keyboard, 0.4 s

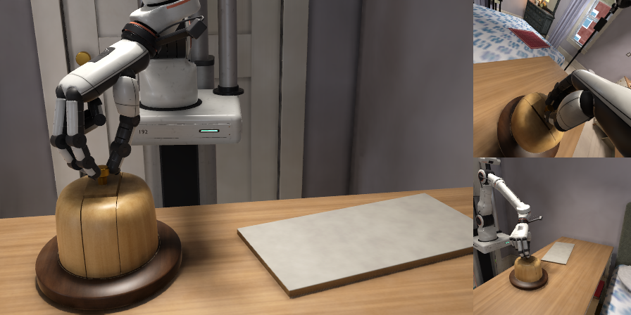R -209 278 747, -1 99 -14, -83 -9 -55, 12, tips 21 50 175, 34 84 177, 9 83 176, -15 61 79, -31 60 72. Camera 449, 0 34 94, 100 1 0

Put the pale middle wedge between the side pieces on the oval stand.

> f4 x12 thumb -2 -19 7 index 2 11 4 middle 0 7 3
